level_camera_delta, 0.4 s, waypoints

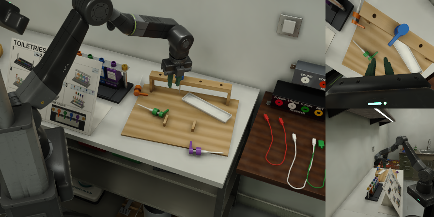R 53 1099 1353, -9 99 7, 93 6 35, 22. Base. Camera 2095, 1 67 74, 100 -1 0

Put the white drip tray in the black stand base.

R624530460507447498500 B500500500
